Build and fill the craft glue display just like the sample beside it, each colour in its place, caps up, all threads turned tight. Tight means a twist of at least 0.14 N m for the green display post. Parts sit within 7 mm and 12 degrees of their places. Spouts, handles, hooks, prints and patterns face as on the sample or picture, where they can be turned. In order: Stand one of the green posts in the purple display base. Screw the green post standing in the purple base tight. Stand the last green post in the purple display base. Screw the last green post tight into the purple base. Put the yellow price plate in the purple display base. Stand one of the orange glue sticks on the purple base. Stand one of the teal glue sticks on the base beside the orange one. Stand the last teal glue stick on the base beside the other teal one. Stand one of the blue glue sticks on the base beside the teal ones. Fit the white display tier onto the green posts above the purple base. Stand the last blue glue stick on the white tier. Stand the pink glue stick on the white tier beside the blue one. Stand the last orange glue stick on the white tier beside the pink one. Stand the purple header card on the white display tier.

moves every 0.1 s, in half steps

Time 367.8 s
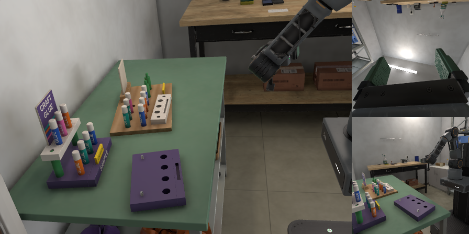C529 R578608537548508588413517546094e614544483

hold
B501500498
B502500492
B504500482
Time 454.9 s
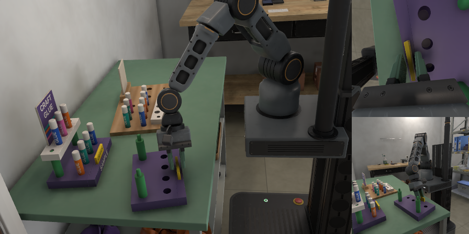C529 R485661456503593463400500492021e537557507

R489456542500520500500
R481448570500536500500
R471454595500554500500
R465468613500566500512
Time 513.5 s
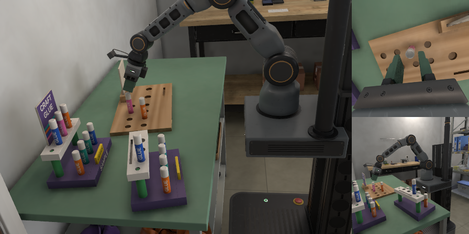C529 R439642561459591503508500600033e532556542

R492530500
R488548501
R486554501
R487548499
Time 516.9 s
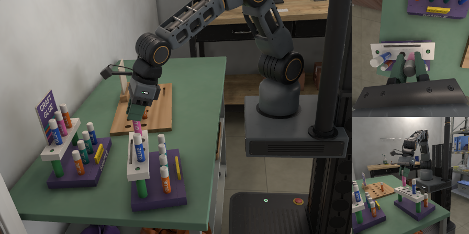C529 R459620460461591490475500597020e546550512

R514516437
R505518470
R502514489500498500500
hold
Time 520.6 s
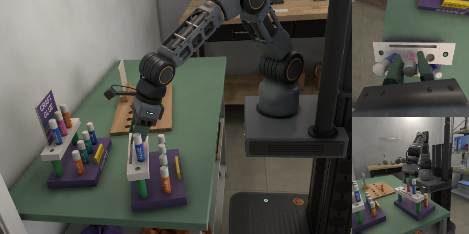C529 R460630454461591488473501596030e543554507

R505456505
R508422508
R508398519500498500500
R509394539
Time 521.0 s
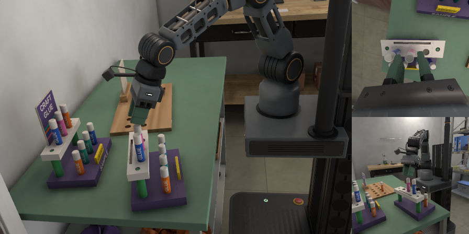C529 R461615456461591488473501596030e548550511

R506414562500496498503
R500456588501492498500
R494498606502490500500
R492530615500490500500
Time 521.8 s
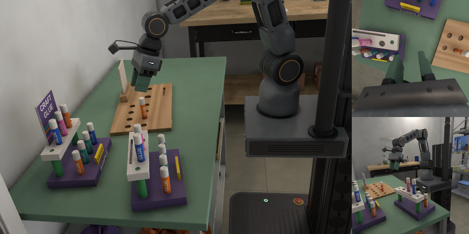C529 R459615498464592483461501592033e556544527

R492550615502488500500
R492550615500488500500
R490552615500490500500
R490552615502490500500
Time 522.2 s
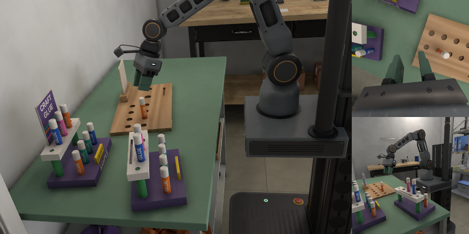C529 R457626523465592480454501589033e552545532

R491554611502490500500
R489556603502490500500
R489554585502492500500
R490546552
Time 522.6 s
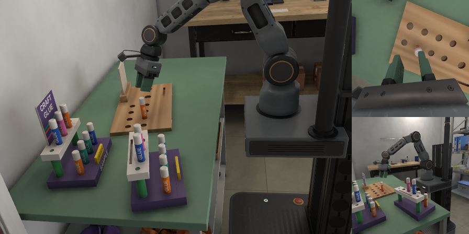C529 R454638545467592479448501585033e543549540

R493532522500498502500
R497514507
hold
R500500500
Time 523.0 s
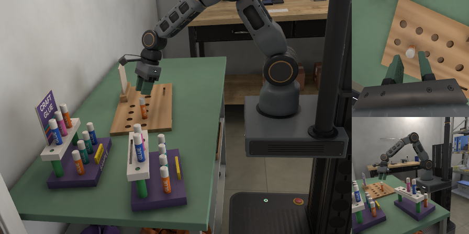C529 R454642548466592479447500585033e540551541

hold
R498506499
R495518497501500498500
R492534494
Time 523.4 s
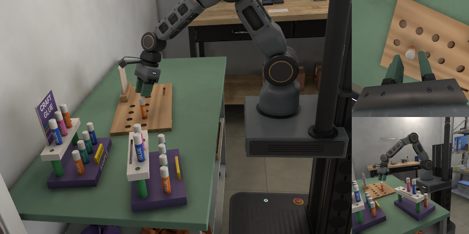C529 R453645548467592479447500585033e539552541

R490550492
R490554494501500498500
R491544496
R493528497500500500484
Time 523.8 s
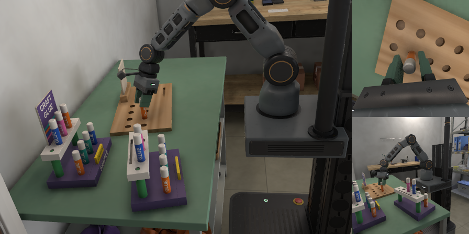C529 R451655547468593480447500585033e533556542

hold
R500502500500500500500
hold
hold
hold
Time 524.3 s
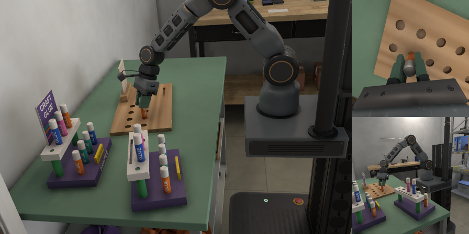C529 R451656546468593480447500585020e532556542

R500494500
R500482500
R501464494
R501446479500504500500
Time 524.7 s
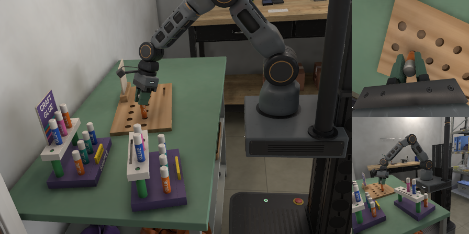C529 R451650545468593480447500585020e534555542

R504436456500508500500
R507434426500512500500
R509436406500516500500
R508442395500518500500
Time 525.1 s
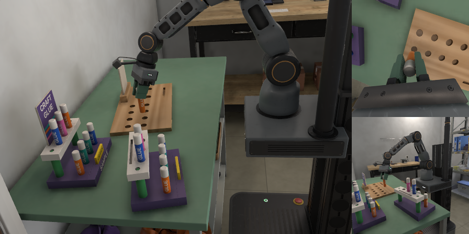C529 R452636529466593484456500590020e542549535

R509448391500518500500
R511452389498518500500
R511456389498518500500
R510460387498520500500
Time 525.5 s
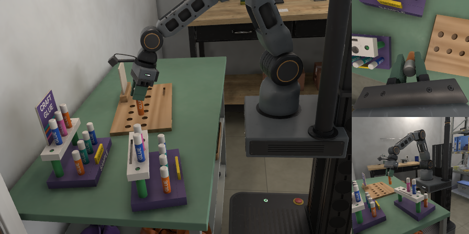C529 R455626505464593488468500595020e549546527

R508466385498520500500
R510470383498520500500
R510476385500520500500
R510484387500520500500
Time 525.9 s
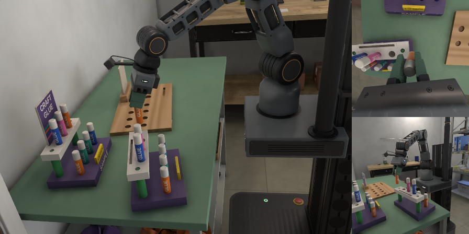C529 R457620480462592494482500598020e549547520

R509494399499518502500
R506510429499512502500
R505518460498506500500
R500516484
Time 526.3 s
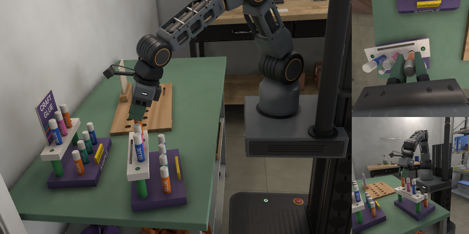C529 R459622466461592496490500600020e546550512

R501512496
hold
hold
hold
R500500502500502500500
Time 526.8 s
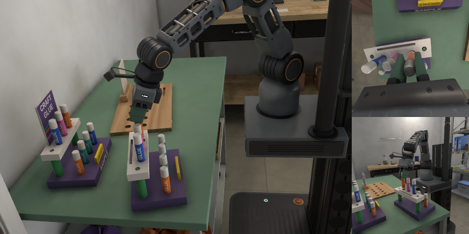C529 R459623466461592496490501600020e546550512

R500504502
R500508500502502500500
R500510500
R500510500
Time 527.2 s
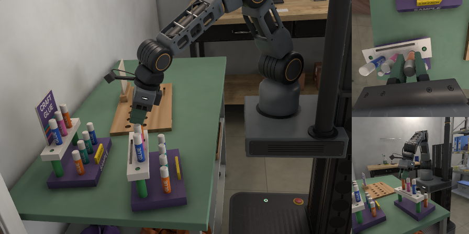C529 R459625466462592497491500600020e545551511

R500512500
R500512500
R500510500
R500508502
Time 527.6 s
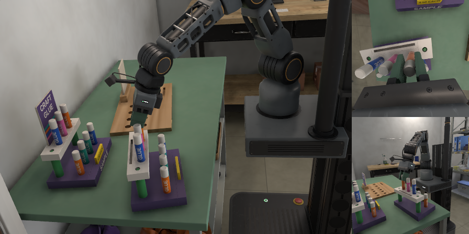C529 R459627466461592497491500600020e545551511

R500510502
R500512500
R500510500
R500510500
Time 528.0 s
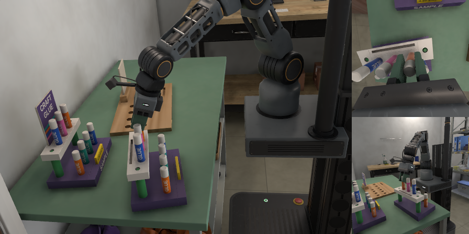C529 R459630466461592497491500600020e544552511

R500510500
R500508500
hold
hold
hold
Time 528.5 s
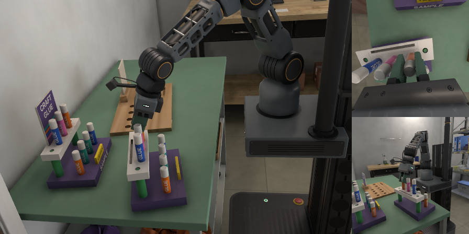C529 R459631466461592497491500600020e544552510

R500500500
hold
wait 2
R500500500500500500510
hold
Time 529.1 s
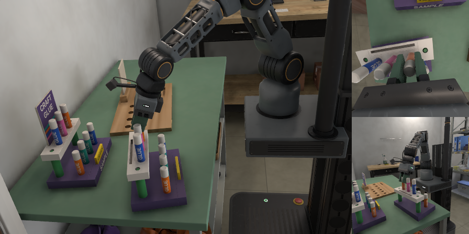C529 R459631466461592497491500600020e544552510

hold
hold
hold
hold
